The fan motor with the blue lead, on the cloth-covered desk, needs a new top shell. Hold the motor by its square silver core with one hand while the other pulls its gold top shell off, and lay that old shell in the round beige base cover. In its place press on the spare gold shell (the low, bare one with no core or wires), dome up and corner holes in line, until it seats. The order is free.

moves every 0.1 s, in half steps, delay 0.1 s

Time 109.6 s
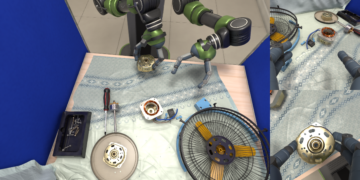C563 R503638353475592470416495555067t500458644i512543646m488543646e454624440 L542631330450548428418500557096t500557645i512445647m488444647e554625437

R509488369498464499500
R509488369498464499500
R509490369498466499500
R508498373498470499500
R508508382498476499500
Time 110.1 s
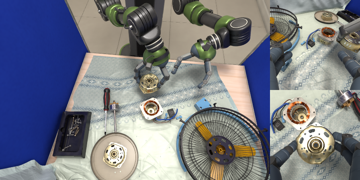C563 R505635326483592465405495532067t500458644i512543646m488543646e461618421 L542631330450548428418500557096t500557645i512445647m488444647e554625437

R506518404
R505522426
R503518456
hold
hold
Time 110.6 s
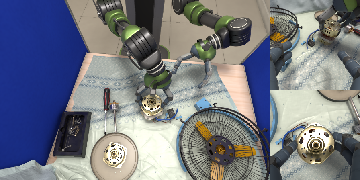C563 R507639306487592463403495522067t500458644i512543646m488543646e464611407 L542631329450548428418500557096t500557645i512445647m488444647e553625437

hold
hold
R499506502502500501500
R500512500504502500500
R500516500
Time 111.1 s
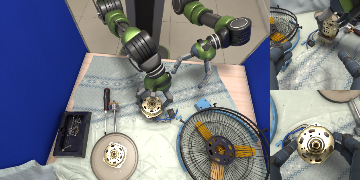C563 R507640305487592463403495522067t500458644i512543646m488543646e464611406 L542631330450548428418500557096t500557645i512445647m488444647e553625437

R499518502
R499518502
R498518504
R499518502
R499520502
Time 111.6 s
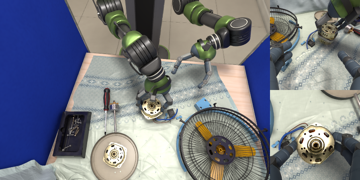C563 R507644305487593465403495523067t500458644i512543646m488543646e464611406 L542631330450548428418500557096t500557645i512445647m488444647e553625437

R499524502
R498530504
R498538504
R498544504t500538489i500467494m500467494
hold
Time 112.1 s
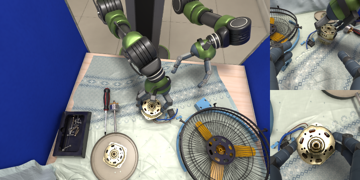C563 R507645305487592463403496523067t500459644i512543646m488544646e464611406 L542631330450548428418500557096t500557645i512445647m488444647e553625437

R496540503
R496526503 L499500497
R496510503
R496498503
R496488503
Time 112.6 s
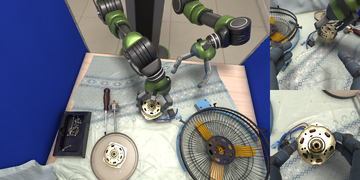C563 R507645305487592464403495523067t500460644i512544646m488544646e464611406 L542631330450548428418500557096t500557645i512445647m488444647e554625437

R496488503 L499498502
R498488504
hold
hold
hold
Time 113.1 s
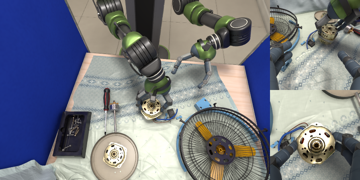C563 R507644305487593465403495523067t500459644i512544646m488544646e464611406 L542631330450548428418500557096t500557645i512445647m488444647e553625437

hold
hold
R498498504
R498502504
hold
R499500502
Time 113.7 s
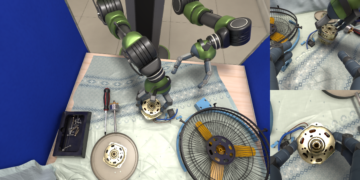C563 R507645305487593464403495523067t500459644i512544646m488544646e464611406 L542631330450548428418500557096t500557645i512445647m488444647e553625438

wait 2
Rt500529493i500474496m500474496
Rt500510499i500491500m500491500
Rt500499500i500501500m500501500
Rt500498500i500502500m500502500
Rt500497500i500503500m500503500
Rt500497500i500504500m500504500
Rt500486501i500511500m500512500
Rt500480501i500518500m500518500
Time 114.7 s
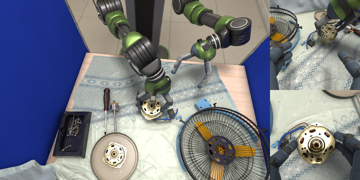C563 R507645305487593464403495523075t500455644i512547647m488548647e464611406 L542631330450548428418500557096t500557645i512445647m488444647e553625438

Ri500513500m500512500
Rt500491500
hold
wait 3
R499494502
R499474502
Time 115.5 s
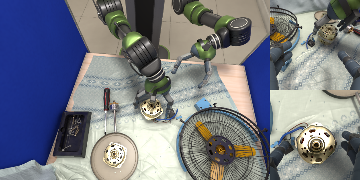C563 R507645305487593464403495523110t500436645i512563647m488563647e464611406 L542631330450548428418500557096t500557645i512445647m488444647e553625438

R494448506497500501500
R484424526493504501500
R469416549487508500500
R453422577482512500500
R442434592478516499500
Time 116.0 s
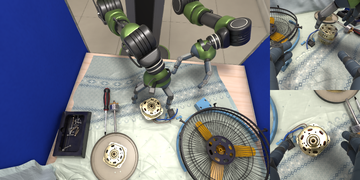C563 R505635308486591462403496525110t500436645i512563647m488563647e463612408 L542631330450548428418500557096t500557645i512445647m488444647e553625438

R443450590479516500500
R452462574481514501500
R469476549
hold
R494496508497502501500
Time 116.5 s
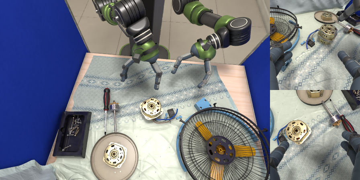C563 R495624323482585451406500534110t500436645i512563647m488563647e457620425 L542631330450548428418500557096t500557645i512445647m488444647e553625437

R496500503
hold
hold
hold
hold
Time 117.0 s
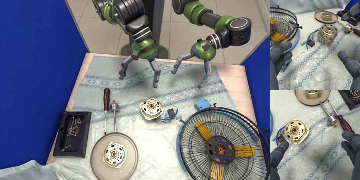C563 R494624324481585450406500535110t500436645i512563647m488563647e457620426 L542631330450548428418500557096t500557645i512445647m488444647e553625437

hold
hold
hold
hold
hold
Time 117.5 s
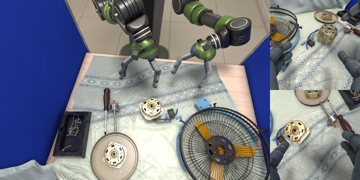C563 R494624324481585450406500535110t500436645i512563647m488563647e457620426 L542631330450548428418500557096t500557645i512445647m488444647e553625437

done
